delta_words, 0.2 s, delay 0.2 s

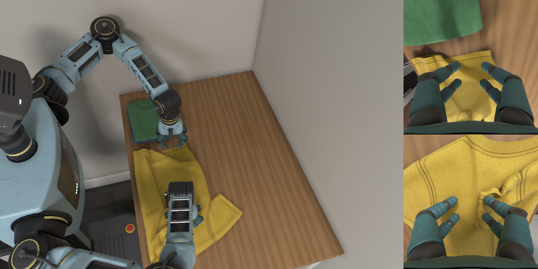R -51 1001 351, 0 100 0, -97 0 -25, 44, tips 18 -30 131, 19 30 131, -19 30 131, -19 -30 131. L -103 953 637, -1 100 0, 100 1 9, 35, tips 18 25 131, 19 -25 131, -19 -26 131, -19 25 131. Base. Camera 1033, 0 82 57, 100 -1 0

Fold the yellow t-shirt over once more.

R down 9 tipaway 0 open 1t500500500i500500500m500500500r500499499 L right 28 down 9 away 3 cw 2 close 1t500500500i500500500m500500500r500500500 B500500500
